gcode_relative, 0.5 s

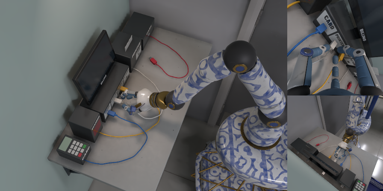R 614 -98 75, 79 -28 -55, -4 -91 41, 26, tips 0 -25 147, 12 8 144, -20 13 147. Camera 493 611 1300, 3 -51 -86, -100 -6 0

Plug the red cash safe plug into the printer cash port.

G91 G1 X-59.2 Y-76.5 Z17.5 A-0.2 B-0.3 C-10.2 S35.3
M100 (index) 2.9 1.2 0.8
